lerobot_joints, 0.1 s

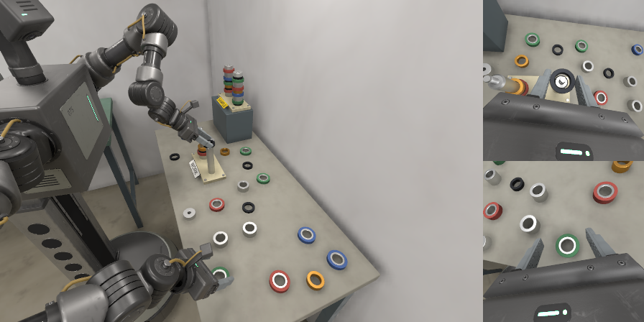R joints 75 89 -98 122 -25 -10 -97, 472 -426 65, 62 34 -71, 48 -88 0, 82. L joints 123 -10 -119 124 -73 -25 43, 510 23 176, 71 -1 -71, -2 -100 0, 47. Torso joints 698. Base. Camera 457 -729 667, 19 76 -62, 97 -23 1
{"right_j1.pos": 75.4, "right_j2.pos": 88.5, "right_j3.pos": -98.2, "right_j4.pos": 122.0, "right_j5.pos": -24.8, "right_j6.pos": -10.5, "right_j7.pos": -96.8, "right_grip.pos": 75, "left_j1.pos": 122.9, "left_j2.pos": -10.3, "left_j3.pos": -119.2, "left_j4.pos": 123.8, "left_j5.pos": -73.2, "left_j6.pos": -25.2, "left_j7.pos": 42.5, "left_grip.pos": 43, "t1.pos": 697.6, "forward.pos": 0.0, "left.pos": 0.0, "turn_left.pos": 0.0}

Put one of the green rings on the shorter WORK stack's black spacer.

{"right_j1.pos": 74.9, "right_j2.pos": 88.3, "right_j3.pos": -98.6, "right_j4.pos": 121.7, "right_j5.pos": -23.9, "right_j6.pos": -10.6, "right_j7.pos": -97.3, "right_grip.pos": 75, "left_j1.pos": 122.8, "left_j2.pos": -10.3, "left_j3.pos": -119.3, "left_j4.pos": 123.8, "left_j5.pos": -73.2, "left_j6.pos": -25.3, "left_j7.pos": 42.6, "left_grip.pos": 33, "t1.pos": 697.5, "forward.pos": 0.0, "left.pos": 0.0, "turn_left.pos": 0.0}
